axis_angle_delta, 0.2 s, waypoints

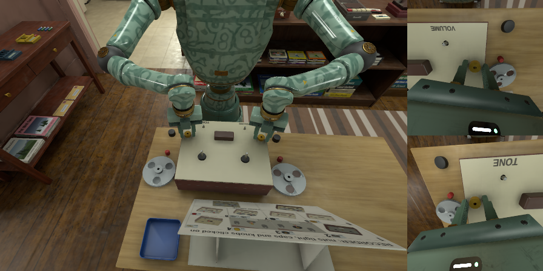R 458 -114 115, 1 0 -100, -18 98 -1, 33. L 457 158 116, 0 0 -100, 23 97 0, 33. Base. Camera 876 -4 671, -59 -7 -80, -8 100 -3

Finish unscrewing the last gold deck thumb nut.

right position: 0.0 -0.1 0.0; rotation: 0.00 0.00 -1.00 27.5
left position: 0.0 0.1 0.0; rotation: 0.00 -0.01 -1.00 27.5
base: 0.0 0.0 0.0
